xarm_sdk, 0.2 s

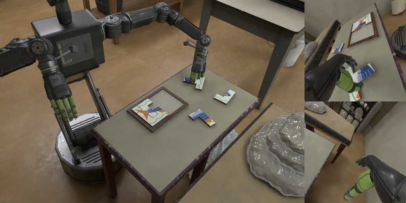R 447 -156 316, 0 0 -100, 100 0 0, 96, tips 15 -12 123, 21 106 124, 4 106 125, -13 107 122, -28 104 102. L 321 588 34, 0 0 -100, -64 77 0, 56, tips 15 -12 124, 24 -82 125, 6 -82 125, -10 -40 66, -22 -39 60. Base. Camera 1149 -254 1006, -58 39 -71, 53 85 3
right.set_servo_cartesian([447.5, -155.9, 315.6, -179.9, 0.1, 89.9])
right.set_gripper_position(850)
right.move_thumb(15.0, -12.0, 123.1)
right.move_index(21.1, 105.7, 124.2)
right.move_middle(3.9, 106.3, 125.3)
right.move_ring(-12.5, 106.7, 121.6)
right.move_little(-28.1, 104.4, 102.2)
left.set_servo_cartesian([320.8, 587.9, 34.0, -179.9, 0.2, -140.2])
left.set_gripper_position(491)
left.move_thumb(15.4, -11.8, 124.5)
left.move_index(23.5, -82.2, 125.4)
left.move_middle(6.2, -82.3, 125.2)
left.move_ring(-10.0, -40.2, 66.0)
left.move_little(-21.6, -39.1, 59.8)
base.move(0.0, 0.0, 0.0)

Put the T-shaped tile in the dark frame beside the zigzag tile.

right.set_servo_cartesian([447.5, -155.8, 315.6, -179.9, 0.1, 89.9])
left.set_servo_cartesian([321.3, 588.8, 21.5, -179.9, 0.2, -140.1])
left.set_gripper_position(441)
left.move_thumb(15.4, -13.7, 124.4)
left.move_index(23.5, -80.3, 125.4)
left.move_middle(6.2, -81.3, 125.2)
left.move_ring(-10.0, -40.2, 65.0)
left.move_little(-20.6, -39.1, 59.8)
base.move(0.1, 0.1, 0.0)
